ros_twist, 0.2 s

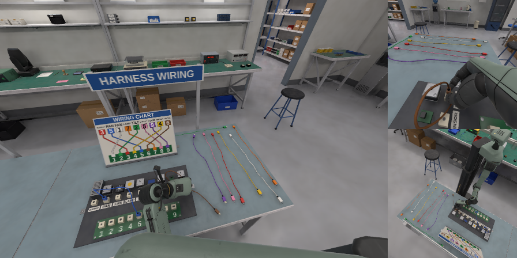R 134 -443 849, 13 -50 -86, -98 -18 -5, 1, tips 19 42 148, 25 70 150, 8 54 76, -13 52 67. Base. Head -85 42. Camera 37 -82 1580, 7 -74 -67, -100 -9 0

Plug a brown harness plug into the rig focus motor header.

twist: {linear: {x: 0.004, y: -0.004, z: -0.018}, angular: {x: 0.00, y: 0.00, z: 0.00}}
gripper: {position: 0.000}
thumb: {thumb_x: 0.000, thumb_y: 0.000, thumb_z: 0.000}
index: {index_x: 0.000, index_y: 0.000, index_z: 0.000}
middle: {middle_x: 0.000, middle_y: 0.000, middle_z: 0.000}
ring: {ring_x: 0.000, ring_y: 0.000, ring_z: 0.000}
cmd_vel: {linear: {x: 0.000, y: 0.000}, angular: {z: 0.00}}
head: {pan: 0.00, tilt: 0.00}
